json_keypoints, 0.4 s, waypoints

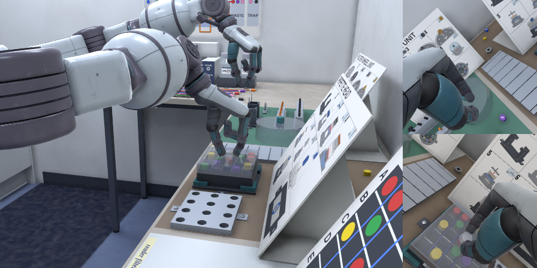R 743 332 84, 2 2 -100, 97 24 2, 5, tips 21 41 153, 23 78 155, 9 55 79. L 722 674 201, -1 0 -100, -97 25 1, 1, tips 21 -42 153, 24 -73 155, 9 -55 93. Camera 906 -564 407, -24 92 -30, 97 25 0
{"right": {"points": [741.4, 330.3, 204.1, 731.1, 329.1, 83.9, 755.8, 335.3, 84.4], "thumb": [21.2, 40.7, 153.3], "index": [23.3, 77.8, 155.2], "middle": [9.0, 55.4, 78.6]}, "left": {"points": [723.4, 674.5, 321.1, 712.3, 676.8, 201.1, 732.6, 671.5, 201.0], "thumb": [21.4, -42.5, 152.7], "index": [24.0, -73.0, 154.7], "middle": [8.9, -54.6, 93.2]}}

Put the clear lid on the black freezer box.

{"right": {"points": [741.5, 329.8, 216.0, 729.7, 328.1, 95.7, 757.7, 335.1, 96.3], "thumb": [21.4, 37.7, 153.3], "index": [23.4, 79.7, 155.1], "middle": [9.0, 55.4, 78.5]}, "left": {"points": [723.8, 674.5, 321.0, 712.8, 676.7, 201.1, 732.8, 671.4, 200.9], "thumb": [21.4, -42.2, 152.7], "index": [23.5, -73.0, 154.6], "middle": [8.9, -54.7, 93.3]}}
